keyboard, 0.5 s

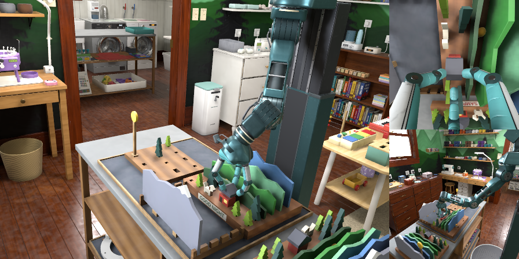R 148 535 856, 0 100 0, 99 0 11, 40, tips 0 -26 152, 23 13 151, -28 16 152. Base. Camera 645, 3 39 92, 100 -6 0

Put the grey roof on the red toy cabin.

> f4 w1 i1 q1 j2 x15
